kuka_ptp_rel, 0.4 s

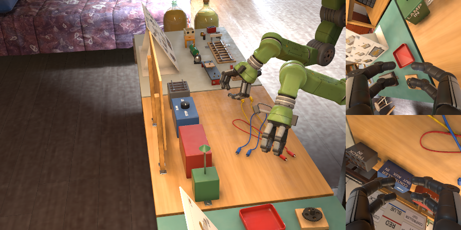R joints -28 -24 40 102 127 102 50, 503 -78 144, 62 -8 -78, -39 83 -40, 28, tips 18 -22 131, 18 22 131, -18 22 131, -18 -22 131. L joints 12 -33 59 91 10 -105 74, 475 380 171, 38 48 -79, -41 -68 -61, 28, tips 18 22 131, 18 -22 131, -18 -22 131, -18 22 131. Torso joints 750. Base. Camera 853 1419 970, -7 -85 -51, -99 12 -5

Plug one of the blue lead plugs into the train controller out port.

R: PTP_REL {A1 -8.69, A2 6.44, A3 -1.50, A4 -7.95, A5 0.70, A6 2.21, A7 0.05}
R: GRIP(28.1)
